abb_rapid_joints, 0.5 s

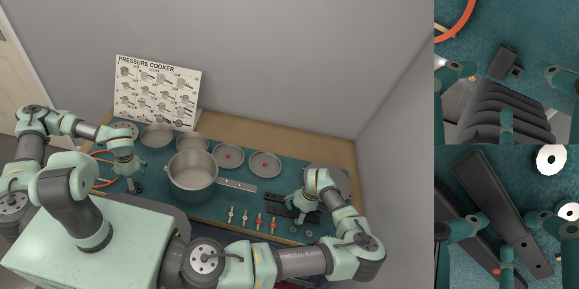R joints 89 75 -108 94 -116 83 55, 426 -506 28, 1 0 -100, -50 87 0, 46, tips 0 -32 146, 27 16 146, -27 16 146. L joints 83 39 -93 133 -133 107 30, 355 143 84, 0 0 -100, 86 -50 0, 80, tips 0 48 147, 41 -24 147, -41 -24 146. Torso joints 307. Base. Camera -120 -245 976, 64 10 -76, 24 -97 7
T_ROB_R: MoveAbsJ [88.9,74.9,-108.4,93.5,-115.7,83.1,55.2], vmax, fine, tool0;
T_ROB_R: g_MoveTo 46.4;
T_ROB_R: Set_thumb [0.0,-31.5,146.4];
T_ROB_R: Set_index [26.8,15.8,146.4];
T_ROB_R: Set_middle [-26.7,15.7,146.4];
T_ROB_L: MoveAbsJ [83.2,39.0,-92.8,132.6,-133.0,107.2,29.6], vmax, fine, tool0;
T_ROB_L: g_MoveTo 79.8;
T_ROB_L: Set_thumb [0.0,48.0,147.0];
T_ROB_L: Set_index [41.2,-24.2,146.6];
T_ROB_L: Set_middle [-41.5,-23.9,146.4];
Set_torso [306.7];
Set_base [0.0,0.0,0.0];

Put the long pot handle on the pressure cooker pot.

T_ROB_R: g_MoveTo 38.4;
T_ROB_R: Set_thumb [0.0,-28.7,146.7];
T_ROB_R: Set_index [27.5,15.7,146.5];
T_ROB_R: Set_middle [-18.4,10.9,146.7];
T_ROB_L: g_MoveTo 80.5;
T_ROB_L: Set_thumb [0.0,48.3,147.0];
T_ROB_L: Set_index [41.5,-24.8,146.7];
T_ROB_L: Set_middle [-42.0,-23.6,146.7];
